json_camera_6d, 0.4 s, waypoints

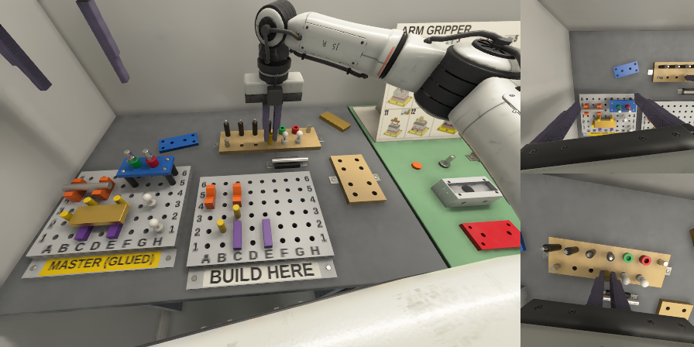R 29 -108 547, 0 62 78, 100 -6 4, 13. L -333 -180 359, 0 63 78, 98 -16 13, 128. Base. Head -12 51. Camera 1255, 0 -63 -78
{"right": {"position": [0.029, -0.108, 0.547], "rotation": [-0.069, -0.779, 0.624, 0.998, -0.056, 0.042], "gripper": 0.013}, "left": {"position": [-0.333, -0.180, 0.359], "rotation": [-0.209, -0.762, 0.613, 0.978, -0.163, 0.131], "gripper": 0.128}, "base": [0.000, 0.000, 0.000], "head": [-0.210, 0.894]}

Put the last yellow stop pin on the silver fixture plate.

{"right": {"position": [0.029, -0.129, 0.503], "rotation": [-0.071, -0.778, 0.624, 0.997, -0.057, 0.043], "gripper": 0.000}, "left": {"position": [-0.333, -0.180, 0.359], "rotation": [-0.209, -0.762, 0.613, 0.978, -0.163, 0.131], "gripper": 0.128}, "base": [0.000, 0.000, 0.000], "head": [-0.210, 0.894]}
